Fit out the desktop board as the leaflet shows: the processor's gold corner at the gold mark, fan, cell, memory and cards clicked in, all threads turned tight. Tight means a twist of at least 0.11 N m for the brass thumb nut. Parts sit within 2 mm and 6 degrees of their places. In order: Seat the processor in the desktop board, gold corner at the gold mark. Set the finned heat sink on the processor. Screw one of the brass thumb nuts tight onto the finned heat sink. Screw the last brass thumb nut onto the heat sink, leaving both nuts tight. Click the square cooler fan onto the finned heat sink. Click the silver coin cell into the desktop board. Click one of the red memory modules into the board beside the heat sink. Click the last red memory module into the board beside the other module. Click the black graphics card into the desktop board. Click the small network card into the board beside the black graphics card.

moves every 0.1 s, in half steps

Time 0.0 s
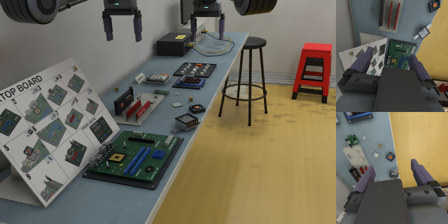C526 R535574559500600500595500468094e556527472 L461563518500600500595500468094e425520436

hold
R506502491
R517504477
R535508456
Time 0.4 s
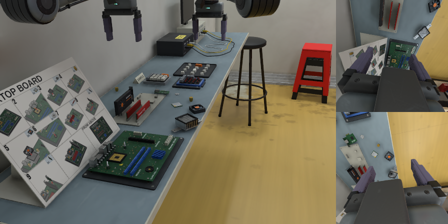C526 R537575556500600500595500468094e557528469 L461563518500600500595500468094e425520436

R550512436
R562516420
R567516413
R567516411
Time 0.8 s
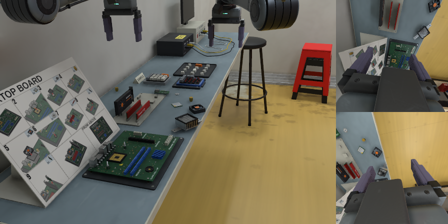C526 R551578538500600500595500468094e563533452 L461563518500600500595500468094e425520436

R567516411
R567518411
R569518411
R569516411
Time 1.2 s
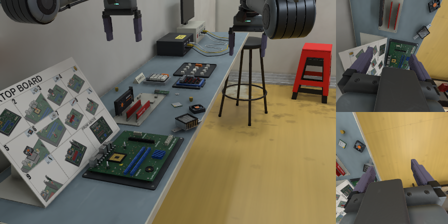C526 R566581518500600500595500468094e564534431 L461563518500600500595500468094e425520436

R567516413
R565516414
R562516418
R551512432
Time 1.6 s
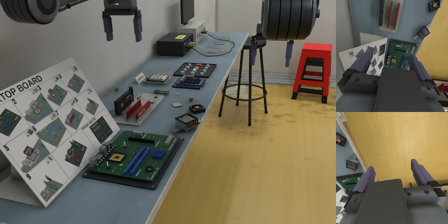C526 R580585500500600500595500468094e558531414 L461563517500600500595500468094e425520436

R537508454
R521504475
R508502491
hold
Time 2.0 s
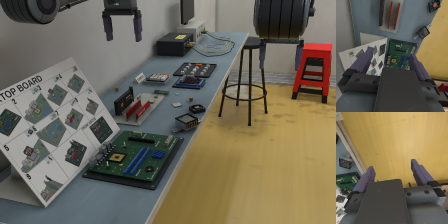C526 R584586495500600500595500468094e554529410 L461563518500600500595500468094e425520436

hold
hold
hold
R500500500
B500500504
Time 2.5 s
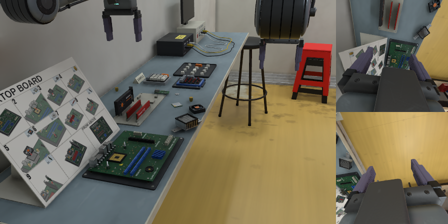C526 R584586495500600500595500468094e554529410 L461563518500600500595500468094e425520436

B499500510
B499500517
B499500523
B498501529
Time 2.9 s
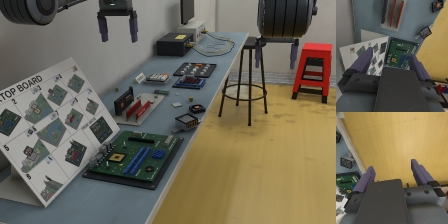C526 R581586500500600500596500474094e556529412 L457563515500600500596500474094e425520432

B497501536
B497501542
B497500547
B497500552
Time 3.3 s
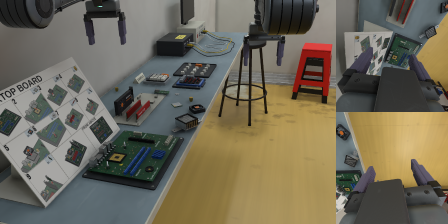C526 R572586508500600500599500487094e559529418 L448563507500600500599500487094e427520421

B496501558
B496501562
B495501566
B495501570
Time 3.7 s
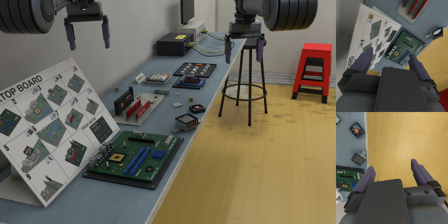C526 R559586519500600500600500506094e563529427 L437563494500600500600500506094e433520406

B495501574
B495501577
B495501579
B495501580
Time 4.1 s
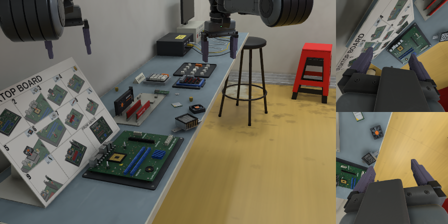C526 R539586529500600500595500530094e565529440 L427563475500600500595500530094e443520389

B494501582
B494501584
B494501584
B494501583
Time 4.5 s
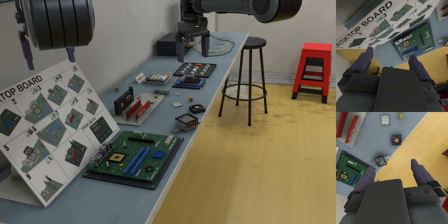C526 R516586533500600500585500553094e564529454 L421563452500600500585500553094e459520374

B495501582
B495501582
B495501580
B494501577
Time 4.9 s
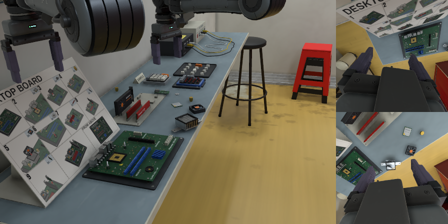C526 R494586532500600500569500572094e559529468 L422563430500600500569500572094e478520363

B494500575
B495500572
B496501568
B496501563
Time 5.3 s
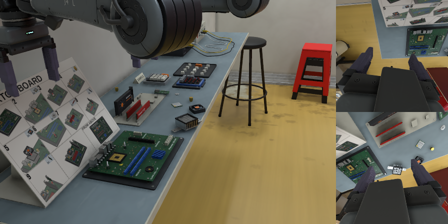C526 R475586526500600500552500586094e553529478 L426563412500600500552500586094e497520358

B496501559
B496501554
B497501549
B497500544
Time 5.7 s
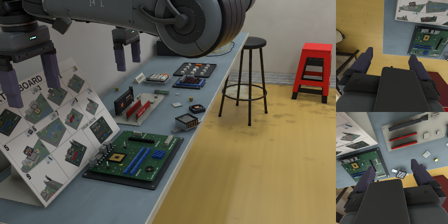C526 R462586519500600500537500593094e546529484 L433563398500600500537500593094e511520357

B498500538
B498500531
B498501525
B499501519
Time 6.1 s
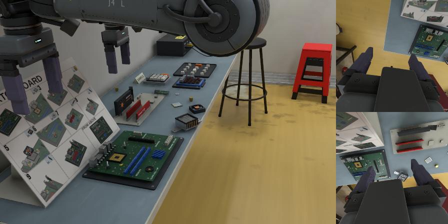C526 R455586515500600500529500596094e542529488 L437563392500600500529500596094e520520358

B499500513
B499500506
hold
hold
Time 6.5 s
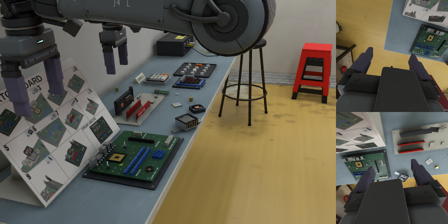C526 R454586514500600500527500596094e541529489 L438563390500600500527500596094e522520358

hold
hold
hold
R500502500 L500502500
R500512500e500512500 L500512500e500512500
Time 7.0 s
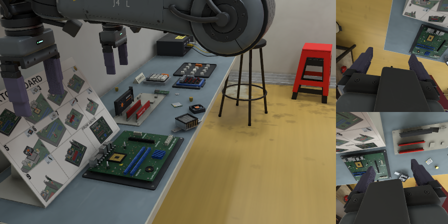C526 R454586514500600500527500596094e541529488 L438563390500600500527500596094e522520358

R500530500e500530500 L500530500e500530500
R500544500e500542500 L500544500e500540500
R500548500e500542500 L500548500e502542500
R500546500e500542500 L500546500e502540500
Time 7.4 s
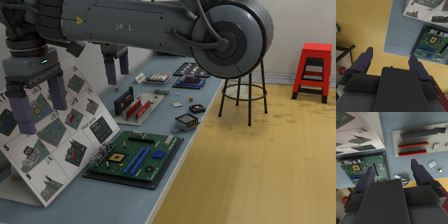C526 R454596514500600500527500596094e541537488 L438573390500600500527500596094e522528358

R500540500e500540500 L500540500e500540500
R500526500e500538500 L500526500e498538500
hold
hold
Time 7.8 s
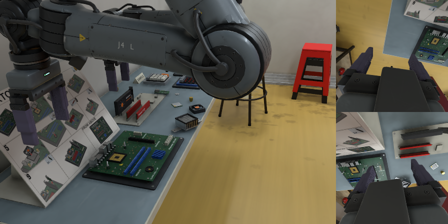C526 R454600514500600500527500596094e541544488 L438577390500600500527500596094e522535358

hold
hold
hold
R523512520500480500500
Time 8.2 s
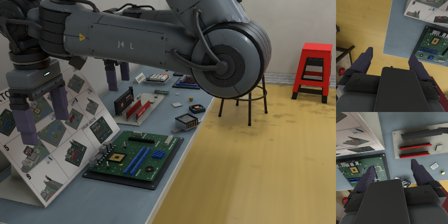C526 R454600514500600500527500596094e541544488 L438577390500600500527500596094e521535358

R547524543500456500500
R565534555500434500500
R563536554500424500500
R541524534500450500500
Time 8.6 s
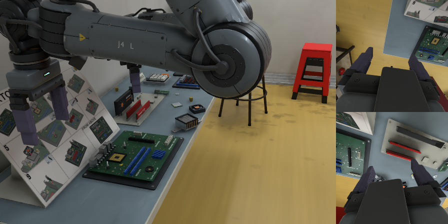C526 R467608525500600499478501598094e541541476 L438577390500600500527500596094e522535358

R514508511502482500500e492500490
hold
R500500502
Re484506497
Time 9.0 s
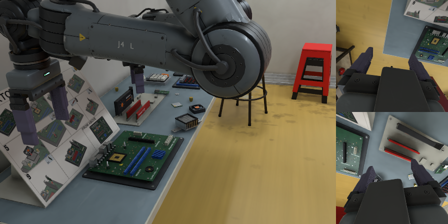C526 R468608526500600500474500597094e540541475 L438577390500600500527500596094e522535358

R505504505500490500460
R528516525500456500460
R551530544500424500460e480508509
R556534549498412500500e489510528
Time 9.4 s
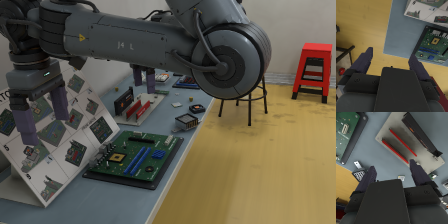C526 R475613532499600500439499579080e537543475 L438577390500600500527500596094e521535358

R556532549500412500460e511506549
R556532547500412500473e538500570
R558534549500412498500e562490593
R559534554500412500500e578472608
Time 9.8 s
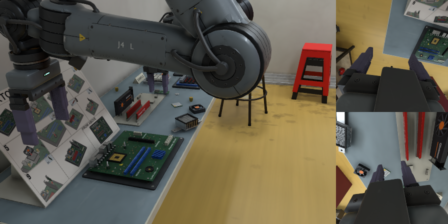C526 R487620543500600500403500523045e545543490 L438577390500600500527500596094e522535358

R561536554500412500500e580460608
R562536552500414500500e567452600
R554538547498426500500e548456582
R542542536500458502500e525472551
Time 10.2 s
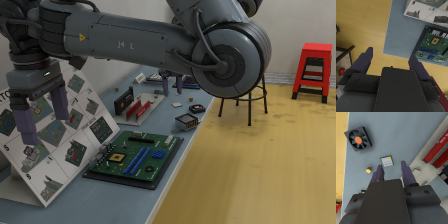C526 R500628554501600499406500466045e559533512 L438577390500600500527500596094e522535358

R528540525e510490524
R514524511500498500500e501498506
Re500500502
hold
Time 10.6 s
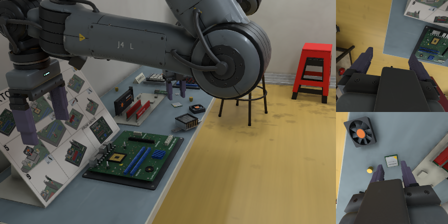C526 R503633557500600499407500463045e560532515 L438577390500600500527500596094e521535358

hold
hold
hold
R500518498502502500500
R500534498
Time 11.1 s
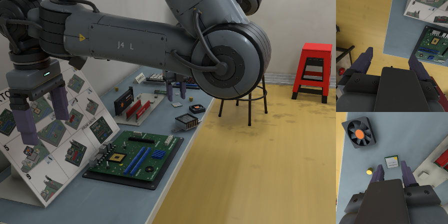C526 R503635556500600500407500464045e560532515 L438577390500600500527500596094e521535358

R500536498
R500530500
R500520500
R500510500
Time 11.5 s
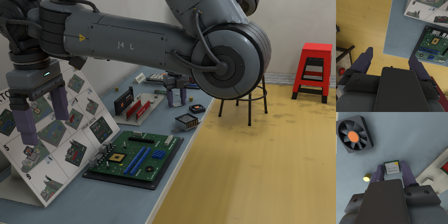C526 R503641556500600500407500464045e558533516 L438577390500600500527500596094e521535358

R500504500
hold
R500504500500500500486
hold
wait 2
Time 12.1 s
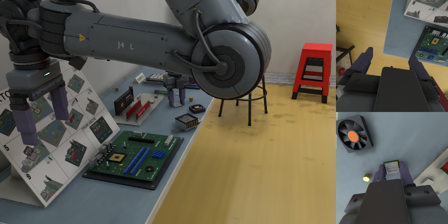C526 R503641557500600500407500464036e558533516 L438577390500600500527500596094e521535358

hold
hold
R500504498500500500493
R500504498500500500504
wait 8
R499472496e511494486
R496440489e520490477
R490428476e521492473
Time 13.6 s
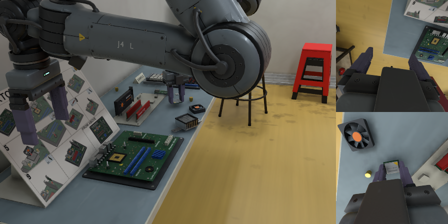C526 R502634555500600500407500464036e560532514 L438577390500600500527500596094e521535358

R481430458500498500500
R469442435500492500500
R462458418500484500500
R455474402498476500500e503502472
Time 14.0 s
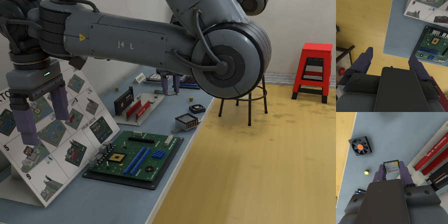C526 R496622542500600501409500458036e563531508 L438577390500600500527500596094e521535358

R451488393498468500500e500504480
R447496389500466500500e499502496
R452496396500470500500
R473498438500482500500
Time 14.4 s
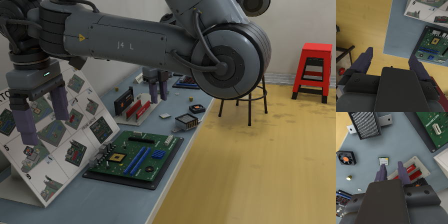C526 R486620519500600500421500438030e563532506 L438577390500600500527500596094e521535358

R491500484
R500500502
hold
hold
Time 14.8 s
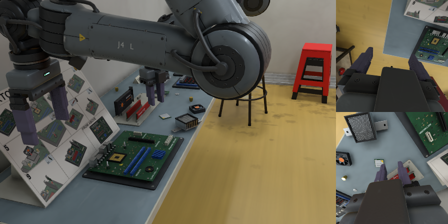C526 R484620516500600501423500436030e563532507 L438577390500600500527500596094e521535358

R508508514500506500500
R515518531500512500500
R524532549500524500500
R528544560498534500516e496504491
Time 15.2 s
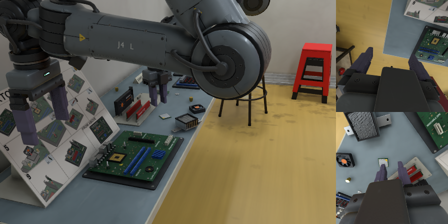C526 R486623521500600501419500441030e563531508 L438577390500600500527500596094e521535358

R524546549498526500500e492506497
R515542529500512500500e494504513
R507526516e497500514
R501510506
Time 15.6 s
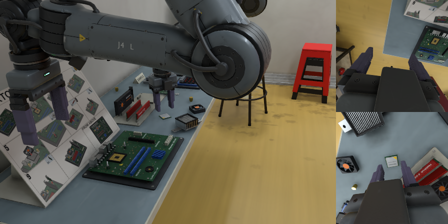C526 R491632530500600500411500455046e562532509 L438577390500600500527500596094e521535358

hold
R500500500
hold
hold
